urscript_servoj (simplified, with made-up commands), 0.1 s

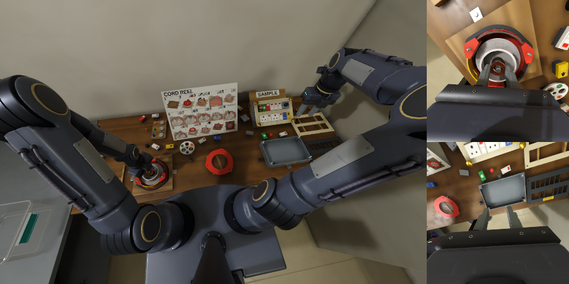R joints 41 11 13 89 -21 72 -13, 381 -469 1117, 0 0 -100, -17 -98 0, 40. L joints -2 36 -25 130 -25 12 67, 325 279 872, 0 0 -100, 87 -50 0, 33. Torso joints 590. Base. Camera 38 -11 1587, 49 -8 -87, -16 -99 0
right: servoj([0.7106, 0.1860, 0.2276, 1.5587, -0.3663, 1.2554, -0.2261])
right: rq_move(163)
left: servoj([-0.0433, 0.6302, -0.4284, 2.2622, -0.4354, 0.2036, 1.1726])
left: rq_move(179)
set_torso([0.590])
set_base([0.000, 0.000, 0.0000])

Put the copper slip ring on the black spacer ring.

left: servoj([-0.0417, 0.6414, -0.4285, 2.2598, -0.4344, 0.1942, 1.1738])
left: rq_move(193)
set_base([0.000, 0.000, 0.0001])
